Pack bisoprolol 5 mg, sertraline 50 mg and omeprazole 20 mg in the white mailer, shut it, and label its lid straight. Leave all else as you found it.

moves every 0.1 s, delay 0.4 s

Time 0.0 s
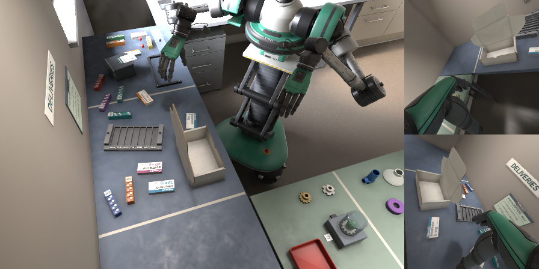C551 R474677476500600501446500416096t515488623i521606624m504606625r487607622l472604602e467664572 L578679433500600500554500584096t515512623i521394624m504394625r488393622l472396602e662678450

hold
R498495509501502501500
R494489523502505503500
R491482536504509505500
R489478545505511507500
R488476549505512507500
R487476550506512507500
R487476549506512507500
R487476549506512507500
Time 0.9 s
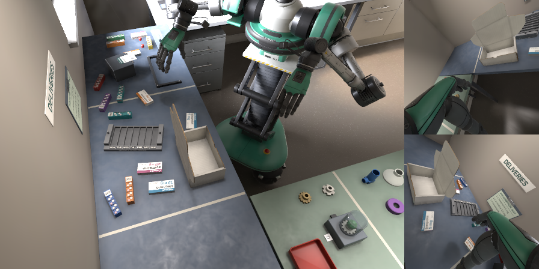C551 R471672487495600504439500421096t515488623i521606624m504606625r487607622l472604602e466661577 L578679433500600500554500584096t515512623i521394624m504394625r488393622l472396602e662678450

R487476550506512507500
R487476550506512507500
R487476550505512507500
R486477549505512507500
R486477549506513507500
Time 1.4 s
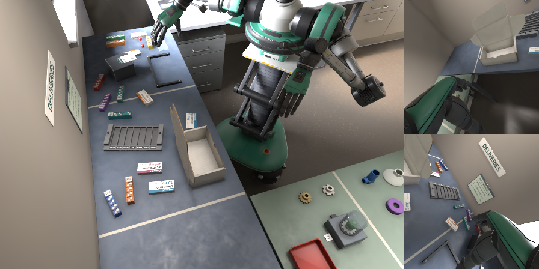C551 R464660512484597515424498435096t515488623i521606624m504606625r487607622l472604602e469650594 L578679433500600500554500584096t515512623i521394624m504394625r488393622l472396602e662678450

R487477549506513507500e535471535
R488478545505511506500e543465536
R490480539504509506500e545465530
R493486527503506504500e532477518
R496494512502503502500e516489507
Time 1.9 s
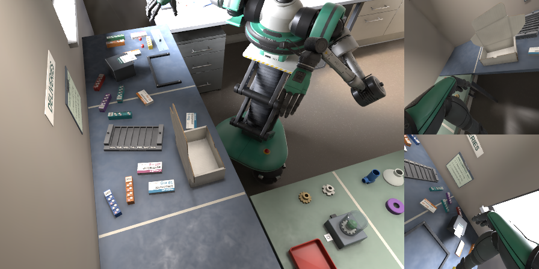C551 R456648538477593528412492453096t515488623i521606624m504606625r487607622l472604602e480638613 L578679433500600500554500584096t515512623i521394624m504394625r488393622l472396602e662678450

hold
hold
hold
hold
hold
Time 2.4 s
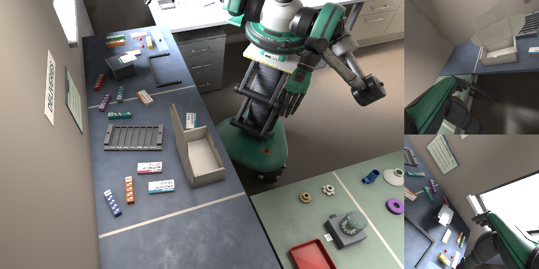C551 R452641553474589536408488463096t515488623i521606624m504606625r487607622l472604602e498625625 L578679434500600500554500584096t515512623i521394624m504394625r488393622l472396602e662678450

R501499500
hold
hold
hold
hold
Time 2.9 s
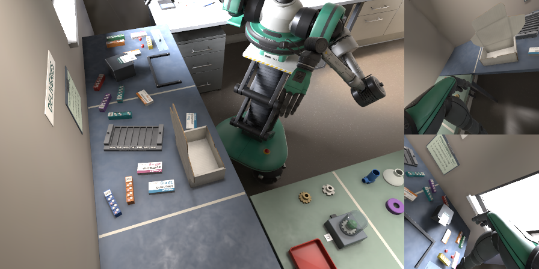C551 R452641552474589537408488463096t515488623i521606624m504606625r487607622l472604602e498625625 L578679433500600500554500584096t515512623i521394624m504394625r488393622l472396602e662678450

R501501500
R501503498499500498500
R501506496498499496500e500499500
R502510494497498493500e501498500
R503514492496498491500e501498501
R505516490495497489500e500499500
R506518487494497488500e501498500
R508520485492498485500e501497499
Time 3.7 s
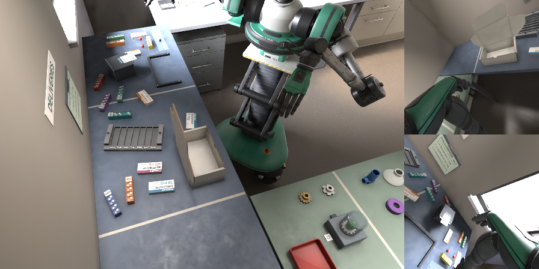C551 R453642551476590535408490463096t515488623i521606624m504606625r487607622l472604602e497625625 L578679433500600500554500584096t515512623i521394624m504394625r488393622l472396602e662678450

R510522483490499483500e501498499
R512521482488499481500e501498500
R514521481487500479500e501497500
R515518479485502478500e501496499
R516517477483505476500e502496499
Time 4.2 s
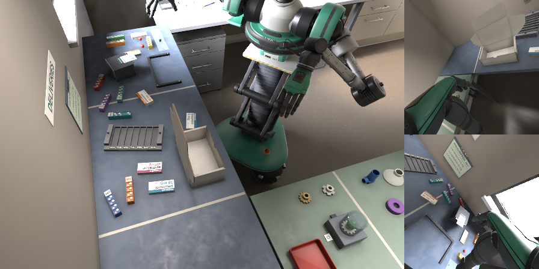C551 R456652545494596526409506459096t515488623i521606624m504606625r487607622l472604602e498624625 L578679433500600500554500584096t515512623i521394624m504394625r488393622l472396602e662678450

R515512475481508474500e501497499
R512507473480510473500e501496499 L500499500
R507502473478514473500e501496498
R500497473477518472500e502495499
R491492474476522471500e502494499
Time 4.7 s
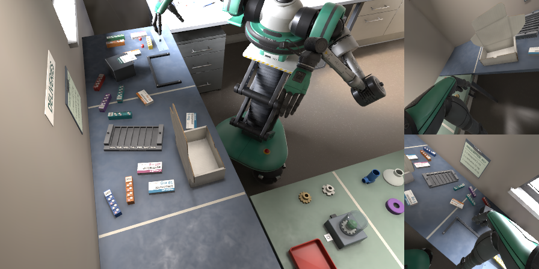C551 R465662534531595503415529456096t515488623i521606624m504606625r487607622l472604602e498622624 L578679433500600500554500584096t515512623i521394624m504394625r488393622l472396602e662678450

R480489477476527471500e502494498
R467487482477531471500e502495498
R454488489477535471500e502494498
R440490499478540472500e502494498
R428495512479544473500e503493498
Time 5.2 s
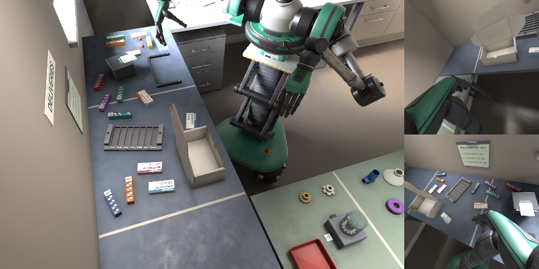C551 R469662518566562458425554462096t515488623i521606624m504606625r487607622l472604602e498620623 L578678433500600500554500584096t515512623i521394624m504394625r488393622l472396602e662678450

R418502528481548474500e503493498
R412511546482552474500e503493498
R410519567483555474500e503493498
R412527590484560473500e503494498
R419533616482567472500e503496500
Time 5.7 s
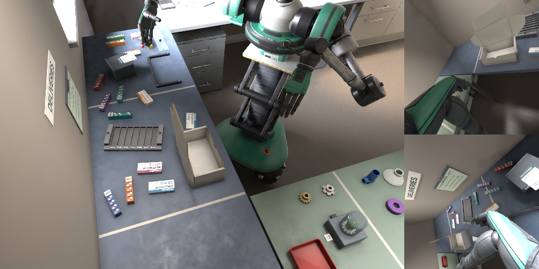C551 R443655512537505407440578480096t515488623i521606624m504606625r487607622l472604602e499617622 L578679433500600500554500584096t515512623i521394624m504394625r488393622l472396602e662678450

R433536639475575471500e503501503
R455535645467577474500e502507506
R478531628462571480500e501514509
R493523598460562489500e500518510
R502519573459554495500e499521510
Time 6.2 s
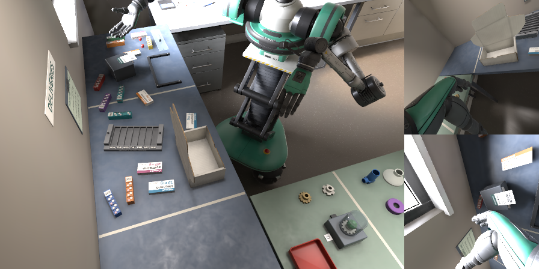C551 R394664550437483424474597499096t515488623i521606624m504606625r487607622l472604602e500615622 L578679433500600500554500584096t515512623i521394624m504394625r488393622l472396602e662678450

R505516555460548500500e499522509
R507516543461545504500e497523507
R508516534463543506500
R508516527464542508500
R509516521465541509500
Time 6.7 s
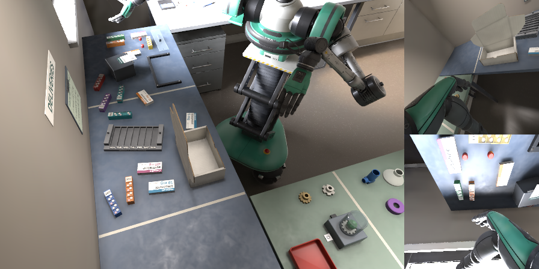C551 R379679613407500537483588456096t515488623i521606624m504606625r487607622l472604602e501621626 L578679434500600500554500584096t515512623i521394624m504394625r488393622l472396602e662678450

R509516516467540510500
R509516512469539511500e496521502
R508515508470538511500e495520501
R507514505472537511500e494518499
R507513503474536511500e494515498
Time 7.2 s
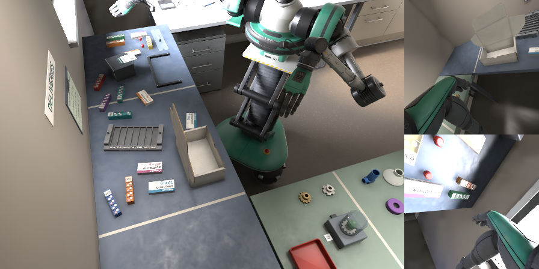C551 R385688632454536581433546442096t515488623i521606624m504606625r487607622l472604602e499633629 L578678433500600500554500584096t515512623i521394624m504394625r488393622l472396602e662678450

R506512501477535512500e493515497
R505510499478534512500e494514497
R504509498480533511500e494513496
R504507498482532510500e492510495
R503505497484530510500e492509495
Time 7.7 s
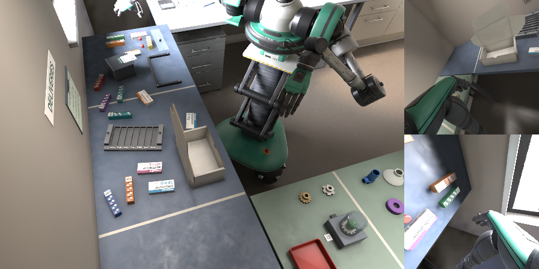C551 R390697636497573568401509486096t515488623i521606624m504606625r487607622l472604602e496642629 L578679434500600500554500584096t515512623i521394624m504394625r488393622l472396602e662678450

R502504496486529510500e493510495
R502504497487527509500e493508495
R501503496489525508500e495507495
R502502498490523507500e496507496
R501501497491521506500
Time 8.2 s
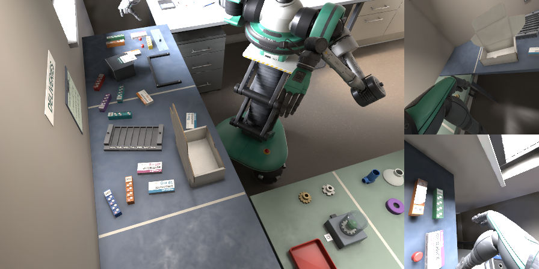C551 R393702634511593536409495542096t515488623i521606624m504606625r487607622l472604602e493648627 L578678433500600500554500584096t515512623i521394624m504394625r488393622l472396602e662678450

R501501498493519505500
R501500497494516505500
R502500498495514504500e498505498
R501500499496512504500
R501500499497510503500
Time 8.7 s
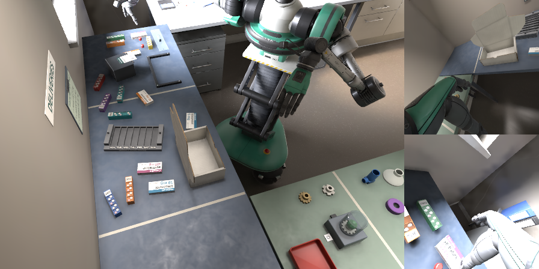C551 R393704632507599511437496578096t515488623i521606624m504606625r487607622l472604602e490652624 L578679433500600500554500584096t515512623i521394624m504394625r488393622l472396602e662678450

R501500499498507502500
R500499499499505501500
hold
hold
hold
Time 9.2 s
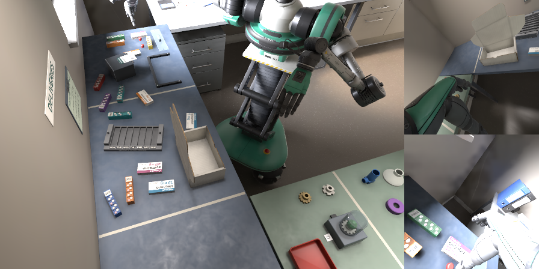C551 R394704631501600501458499591096t515488623i521606624m504606625r487607622l472604602e489653623 L578679434500600500554500584096t515512623i521394624m504394625r488393622l472396602e662678450

R501506500t500504501i500497501m500496500r500496500l500497502
R501512500i500495501m500495500r500495500
R500515499t500504501m500495500r500495500l500497502
R499515499t500507500i500494500m500495500r500495500l500496502
R500515499t500506500i500495500m500495500r500495500
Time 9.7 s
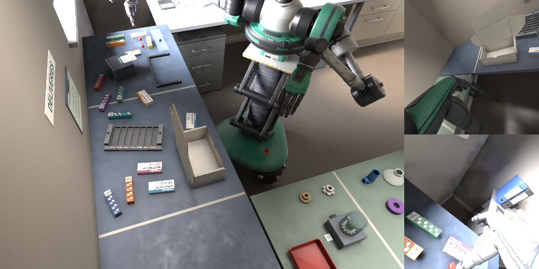C551 R394704630500600500462500592096t515488623i521606624m504606625r487607622l472604602e488653623 L578679433500600500554500584096t515512623i521394624m504394625r488393622l472396602e662678450

R500515499499500501500t500505500i500495500m500495500r500495500l500497501
R500514499t500505500i500495500m500495500r500495500
R500514499t500506500i500495500m500495500r500495500
R500515499t500506500i500495500m500495500r500495500l500496502
R500516499t500505500i500495500m500495500r500495500l501491504
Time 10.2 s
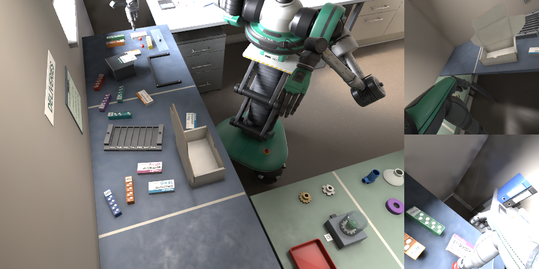C551 R394712630500600500462500592084t515498624i521596625m504598625r488598622l472598605e488653622 L578679433500600500554500584096t515512623i521394624m504394625r488393622l472396602e662678450

R500516500500499500500t500505500i500495500m500495500r500495500l501486503e498505497 Le500499500
R500517500t500505500i500495500m500495500r500495500l500491502
R500518500500500500500t500505500i500495500m500495500r500495500l500496500
R500517500t500505500i500495500m500495500r500495500l500497500
R500511500t500504500i500495500m500495500r500495500
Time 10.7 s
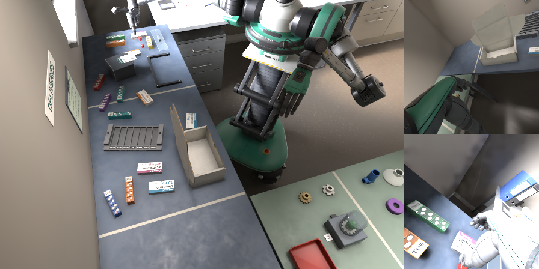C551 R394720629500600500462500592069t515505624i521588625m504590625r488590622l472591609e487654621 L578679433500600500554500584096t515512623i521394624m504394625r488393622l472396602e662678450

Rt500504500i500495500m500495500r500495500l500496500
Rt500504500i500495500m500495500r500495500l500497500
Rt500504500i500495500m500495500r500495500l500497500
Rt500504500i500495500m500495500r500495500l500497500
Rt500504500i500495500m500495500r500495500l500497500
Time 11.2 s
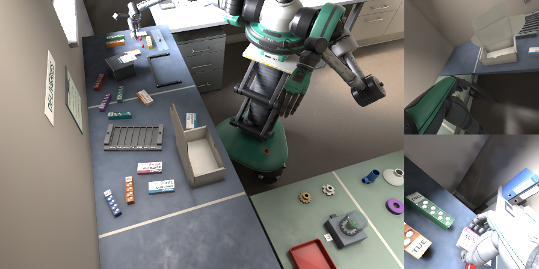C551 R394728630500600500461500592054t515512624i521581625m504582625r488582622l473581610e485655619 L578679433500600500554500584096t515512623i521394624m504394625r488393622l472396602e662678450

Rt499500500i500495500m500495500r500495500l500497500
Ri501500500m500498500r500495500l500496500
Rt500505500i500498500m500501500l500496500
Rt501511499i500497500m500501500r500499500
Ri500496499m500499499
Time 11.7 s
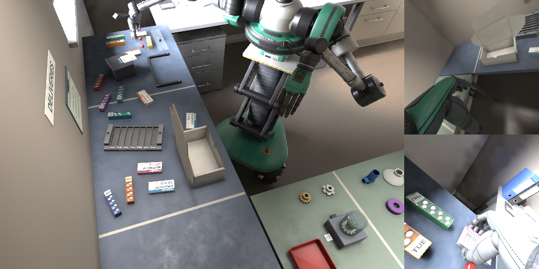C551 R394728630500600500461500592044t515516624i521575626m504575625r488574622l473576610e485655620 L578679433500600500554500584096t515512623i521394624m504394625r488393622l472396602e662678450

R500498500t500511498i500494499m500497499r500498499l500498500
R500488500
R500475500m500497500
R500463500r500499500
R501458500
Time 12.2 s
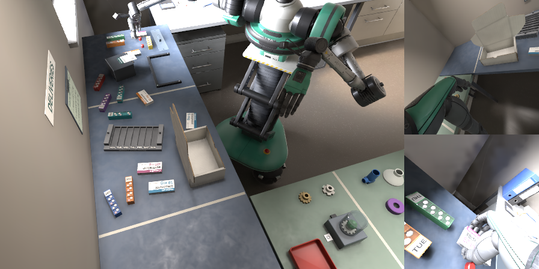C551 R394728629500600500461500592042t516518625i521575626m504574625r488573622l472572610e485655620 L578679433500600500554500584096t515512623i521394624m504394625r488393622l472396602e662678450

R501456500
R500457500e503499503
R500461500
R501468498500499500500
R505480489500493500500
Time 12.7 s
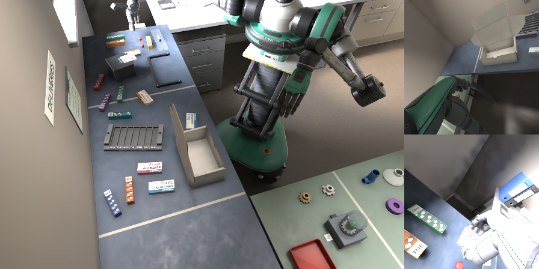C551 R394712629500600500461500592042t516518624i521575625m504574625r487573622l472570610e488654622 L578679433500600500554500584096t515512623i521394624m504394625r488393622l472396602e662678450

R510491479500487500500
R514497470500483500500
R515498466500481500500
R516498465500480500500
R516498465499480500500e514507509
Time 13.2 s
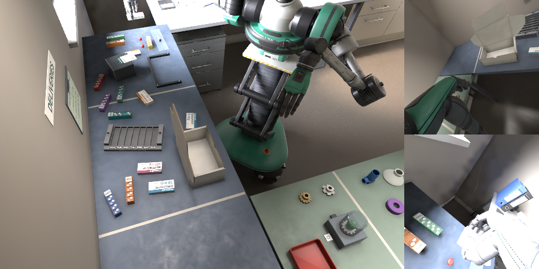C551 R395696627499600500456500590041t516518624i521575625m504574625r487573622l472570610e490653624 L578679433500600500554500584096t515512623i521394624m504394625r488393622l472396602e662678450

R516498465499480499500
R516497465499480500500
R516497465500480500500
R516498465500480500500
R516498465500480500500
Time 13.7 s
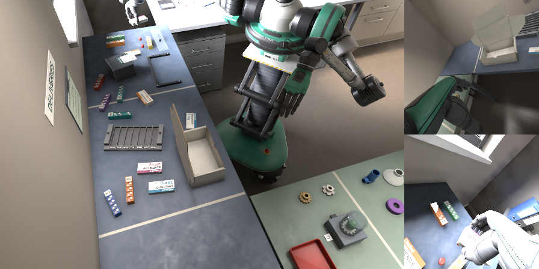C551 R403695609499600500429500570042t516518624i521575625m504574625r487573622l472570610e498654630 L578679433500600500554500584096t515512623i521394624m504394625r488393622l472396602e662678450

R516497464499480500500
R516497465499480499500e503504501
R516497465499480499500
R516498465500480500500
R516498465500480500500
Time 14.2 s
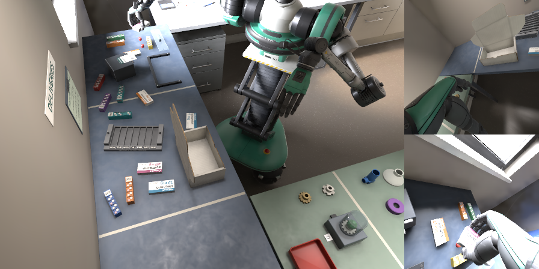C551 R412694591499600500408499540041t516518624i521575625m504574625r487573622l472570610e503655633 L578678433500600500554500584096t515512623i521394624m504394625r488393622l472396602e662678450

R516497464499480500500
R515497464499480500500
R516498465500480500500e496502498
R516498465500479500500e494504496
R516497465499480500500
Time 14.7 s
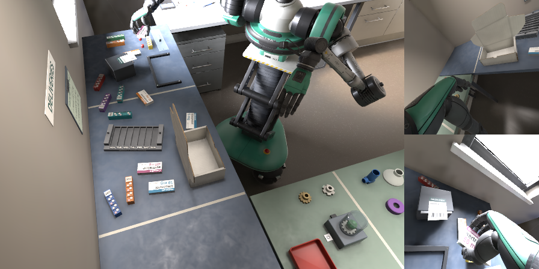C551 R420693573500600500400500506041t516518624i521575625m504574625r487573622l472570610e504656634 L578679433500600500554500584096t515512623i521394624m504394625r488393622l472396602e662678450

R516497464499480500500
R516496464499480500500
R516497465500480500500
R516497465500480500500
R516498465500480500500
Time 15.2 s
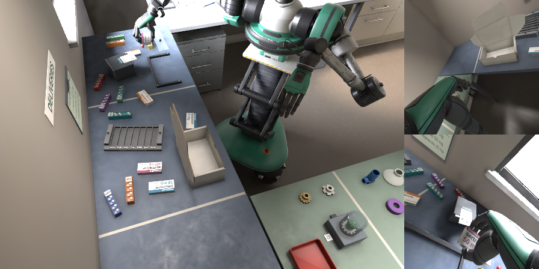C551 R429692555500600500405500470041t516518624i521575625m504574625r487573622l472570610e502657632 L578679433500600500554500584096t515512623i521394624m504394625r488393622l472396602e662678450

R516498464499480500500e485500490
R516497464499480500500e483500487
R516496464499480500500e482498485
R516498465500480500500
R516498465500480500500t499509499i499494499r501498499
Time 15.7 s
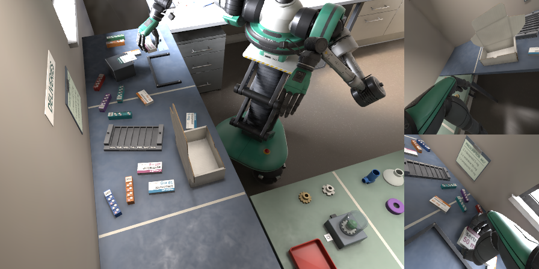C551 R438691536500600500421500438041t516518624i521575625m504574625r487573622l472570610e495655628 L578679433500600500554500584096t515512623i521394624m504394625r488393622l472396602e662678450

R516497465500480500500
R516497465499480500500
R516497465499480500500
R516497464499480500500
R516497464500480500500
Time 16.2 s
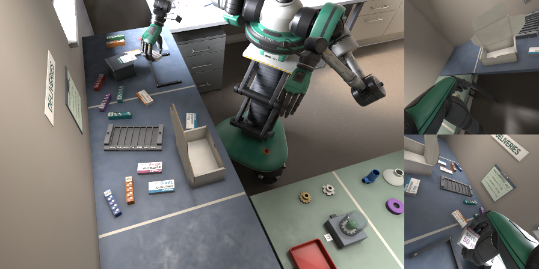C551 R446690518500600500448500415042t515518624i521574625m504574625r488572622l472570610e486653620 L578679433500600500554500584096t515512623i521394624m504394625r488393622l472396602e662678450

R516497465500480500500
R516497465499480500500
R516497465499480500500
R516497465500481500500
R515497468500482500500
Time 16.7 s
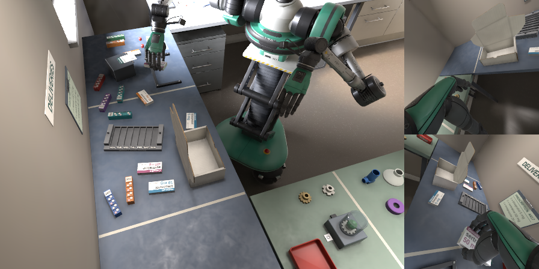C551 R455689500500600500481500402042t515517624i520574625m504574625r488572621l472570610e476649608 L578679433500600500554500584096t515512623i521394624m504394625r488393622l472396602e662678450

R513498473499485500500
R508499484499491500500
R503499494
hold
hold
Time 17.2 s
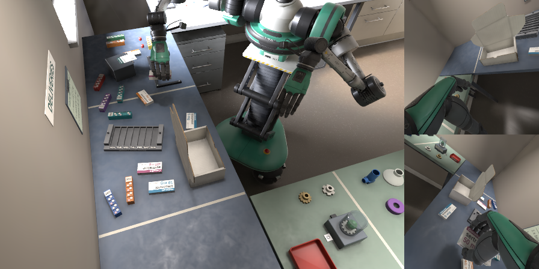C551 R463687483500600500515500401042t515517624i520574625m504574625r488572621l472570610e468646591 L578679433500600500554500584096t515512623i521394624m504394625r488393622l472396602e662678450

Rt501510499r500499500
hold
R499500500
hold
hold
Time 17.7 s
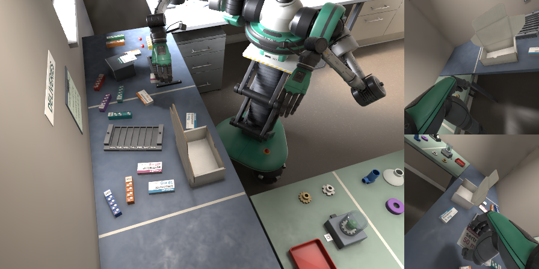C551 R464687480500600499520500402042t515517624i520574625m504574625r488572621l472570610e467645587 L578678434500600500554500584096t515512623i521394624m504394625r488393622l472396602e662678450

hold
B500504501
B502516504
B503531508
B505544511
B505549513
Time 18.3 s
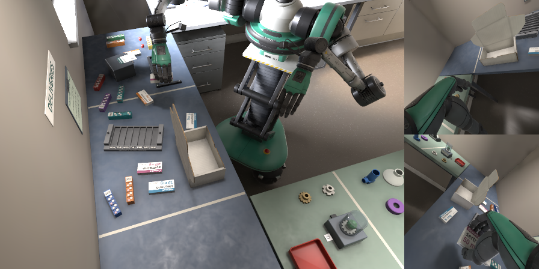C551 R464687480500600499520499402042t515517624i520574625m504574625r488573621l472570610e467645587 L578679433500600500554500584096t515512623i521394624m504394625r488393622l472396602e662678450

B505545512
B503532508
B501515504
hold
hold
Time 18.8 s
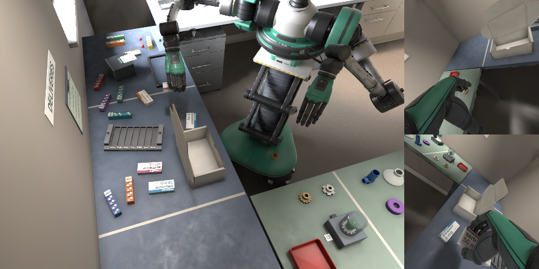C551 R482687464500600500524500403042t515517624i520574625m504574625r488573621l472570610e479645573 L597679421500600500551500586096t515512623i521394624m504394625r488393622l472396602e678678442

hold
hold
hold
hold
hold
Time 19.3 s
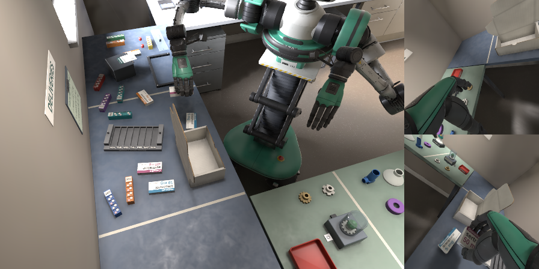C551 R486688460500600499525499403042t515517625i520574625m504574625r488573621l472570610e485645566 L602678419500600500550500586096t515512623i521394624m504394625r488393622l472396602e686678439

hold
hold
hold
R505502485
R510505470
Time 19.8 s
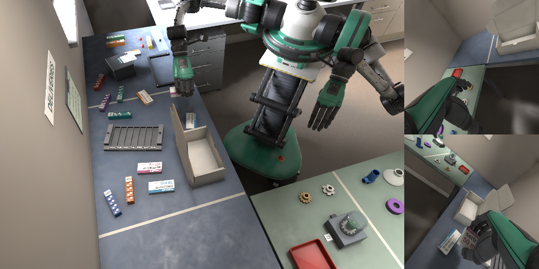C551 R487687459500600499525500403042t515517625i520574625m504574625r488573621l472570610e485645566 L603679418500600500550500586096t515512623i521394624m504394625r488393622l472396602e686678438

R514507457
R515508451
R517508448
R517508448e505496449
R517508449
